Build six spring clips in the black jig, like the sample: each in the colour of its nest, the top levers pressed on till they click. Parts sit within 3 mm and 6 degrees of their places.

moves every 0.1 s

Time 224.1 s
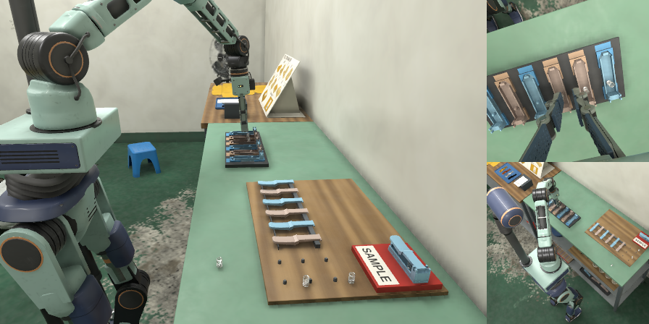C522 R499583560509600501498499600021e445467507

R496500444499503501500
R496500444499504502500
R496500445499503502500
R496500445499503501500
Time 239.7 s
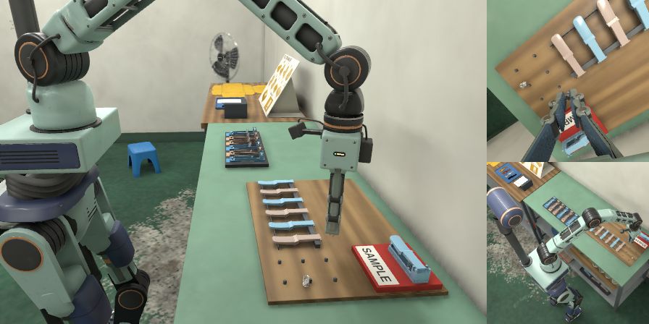C522 R542582394501600500530500595010e472467421

R486499553500497501500
R486499554500496501500
R486499554501495500500
R486500554501496500500
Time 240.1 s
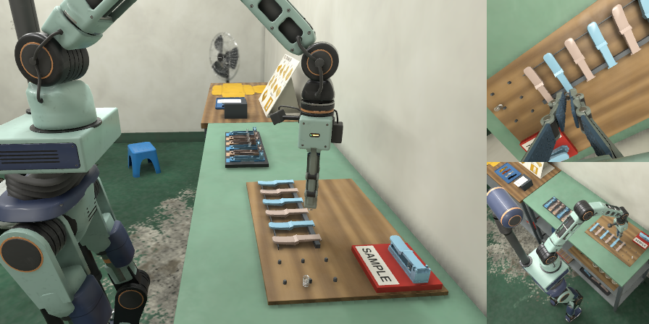C522 R535581420501600500523500597010e468458433

R486500552500496501500
R487500553500495501500
R486500554501495501500
R486500553501496501500
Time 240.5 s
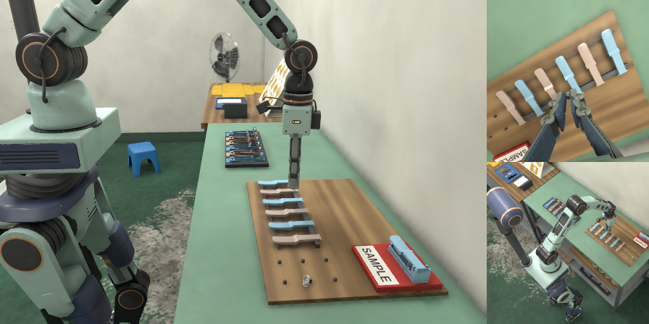C522 R529582443501600500517500599010e465452444

R486500553500496500500
R486500553500496500500
R486500554501496500500
R486500553501496501500
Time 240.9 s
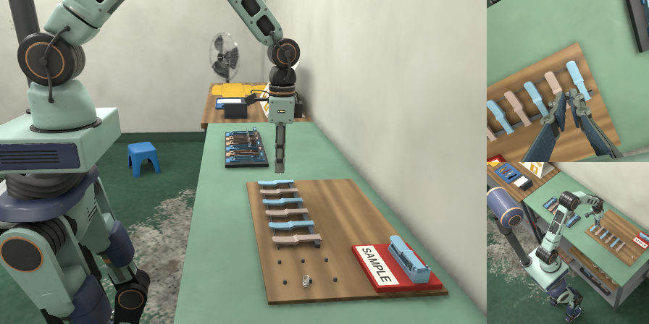C522 R523582467501600500511500599010e461450456

R486500553500496501500
R487500553500495500500
R486500553501495500500
R486500553501496500500
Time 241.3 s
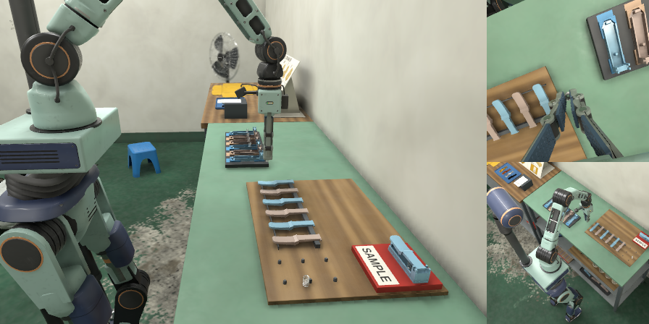C522 R516582490500600500504500600010e458450467

R486500553500496500500
R486500553500496500500
R486500553500496500500
R486500553501497500500
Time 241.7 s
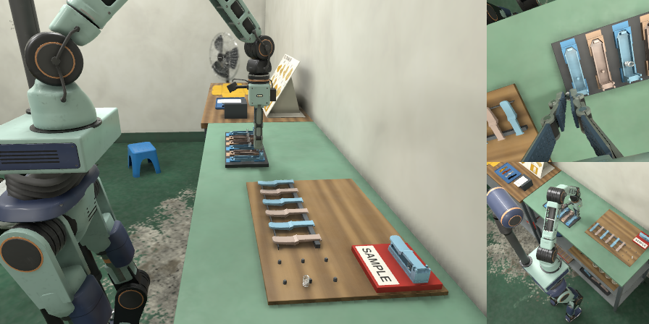C522 R510582513500600500498500600010e455452478

R487501552501498500500
R489505545
R491510535500499500500
R495513519
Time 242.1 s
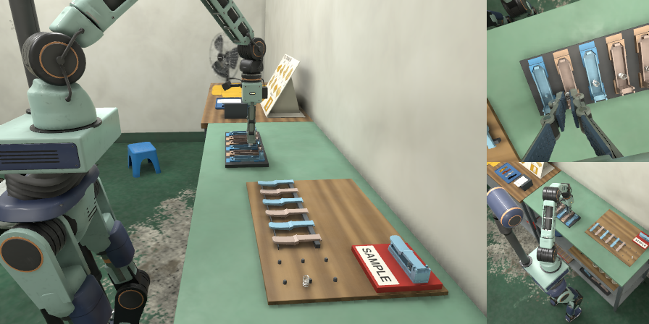C522 R505584531500600500496500600010e454457489

R499513506
R500508500
R500503499
hold
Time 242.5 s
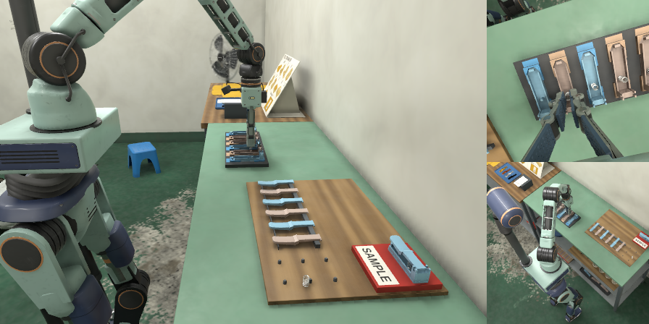C522 R505587531500600500496500600010e455459490

hold
R500502500
R501505500
R501507500
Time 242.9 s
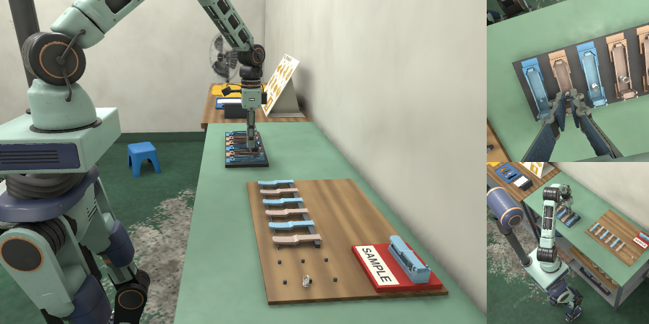C522 R505589531500600500496500600010e455459490

R500507500
R500506500
R500505500
R500503500
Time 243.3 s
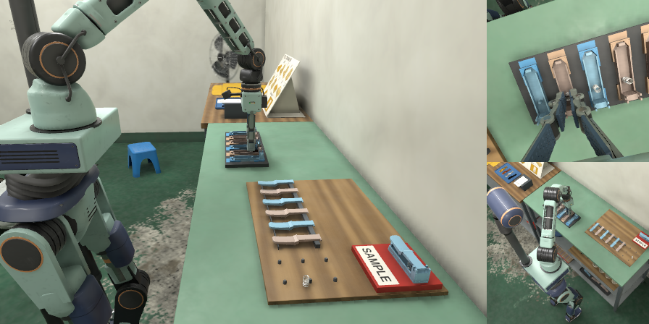C522 R506591531500600500496500600010e456461491

hold
hold
hold
R500500500500500500511
hold
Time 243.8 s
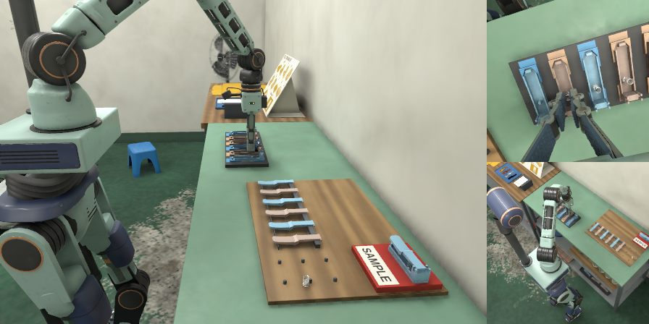C522 R505591531500600500496500600013e456461491

hold
hold
R500495500
R500486500
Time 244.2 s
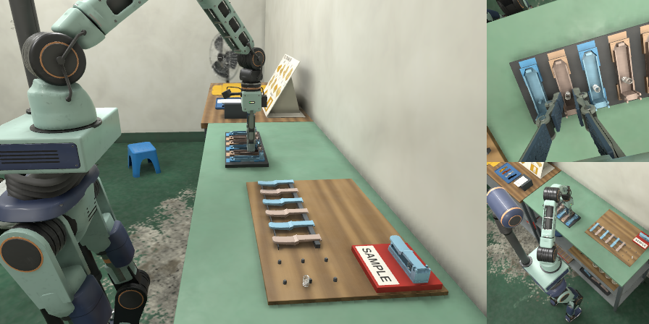C522 R505590531500600500496500600021e456461491

R501480490
R504482471
R506488456500501500500
R507495449
